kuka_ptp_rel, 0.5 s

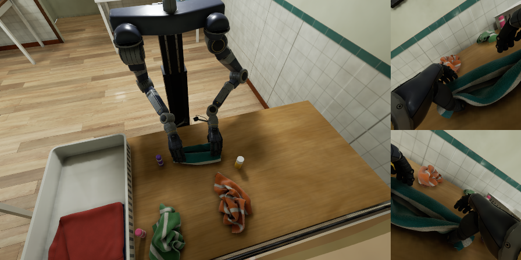R joints 6 -20 -24 94 -53 -16 59, 440 -75 835, 46 15 -87, 89 -5 46, 66, tips 15 4 124, 21 85 125, 4 86 125, -13 85 121, -28 87 109. L joints 84 32 -139 94 -51 -37 99, 447 93 831, 43 -19 -88, -89 5 -45, 63, tips 15 -8 124, 21 -85 125, 4 -86 125, -13 -86 121, -27 -87 110. Torso joints 670. Base. Camera 922 -120 1733, -58 15 -80, 26 97 -1

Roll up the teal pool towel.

R: PTP_REL {A1 -8.84, A2 1.65, A3 5.70, A4 3.66, A5 17.58, A6 -8.99, A7 -13.12}
R: GRIP(73.1)
R: SET_thumb({thumb_x -0.3, thumb_y 7.9, thumb_z 0.7})
L: PTP_REL {A1 -4.39, A2 2.80, A3 3.20, A4 3.56, A5 15.25, A6 -2.71, A7 -9.18}
L: GRIP(41.2)
L: SET_thumb({thumb_x 1.1, thumb_y -27.1, thumb_z 1.4})
L: SET_index({index_x -0.1, index_y 10.2, index_z 0.0})
L: SET_middle({middle_x 0.0, middle_y 5.4, middle_z 0.1})
L: SET_ring({ring_x 0.1, ring_y 6.2, ring_z 0.0})
L: SET_little({little_x -0.1, little_y 6.0, little_z 0.0})
